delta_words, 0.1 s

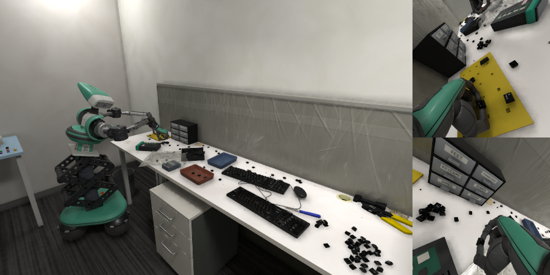R -371 616 1711, 1 100 1, 92 -1 40, 4, tips 18 33 106, 18 59 108, 7 45 64, -11 42 58, -22 42 52. L -529 698 2114, 1 100 0, -79 1 62, 9, tips 17 -29 106, 18 -64 108, 7 -43 74, -10 -40 66, -21 -39 60. Base. Camera 702, 0 33 95, 100 1 0

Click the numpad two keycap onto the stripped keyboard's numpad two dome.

R right 0 close 3t500503499i501496499m500500500r500500500l500500500 L right 0 close 1t500498500i500502500m500500500r500500500l500500500
